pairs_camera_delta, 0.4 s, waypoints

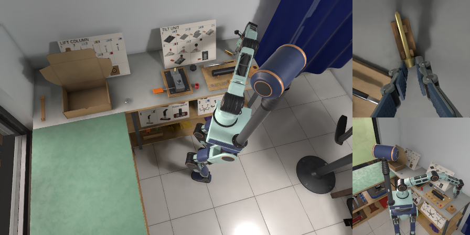R 473 -511 1857, -16 39 90, 57 -71 41, 17. Base. Camera 1392, 6 -47 -88

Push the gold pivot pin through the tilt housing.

position x=+0 y=-2 z=-4 grip=-9
